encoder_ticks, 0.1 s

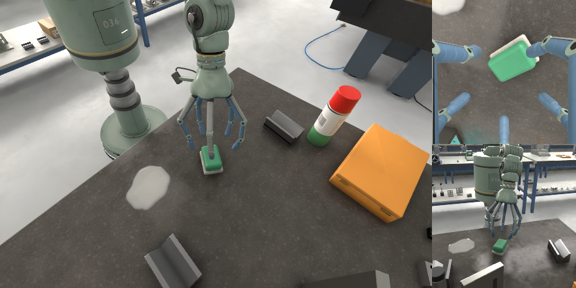R joints 10 28 -2 6 -11 19 -54, 732 -147 95, 25 -20 -95, 61 79 0, 100, tips 0 -56 192, 53 -17 191, 33 45 191, -33 45 191, -53 -17 191. Torso joints 230. Camera 930 -425 550, -34 49 -80, 78 63 6
2156,2369,2029,2113,1920,2264,1439,100,0,-56,192,53,-17,191,33,45,191,-33,45,191,-53,-17,191,230

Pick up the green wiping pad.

2159,2372,2030,2112,1919,2262,1434,100,0,-56,192,53,-18,191,33,45,191,-33,45,191,-53,-18,191,230
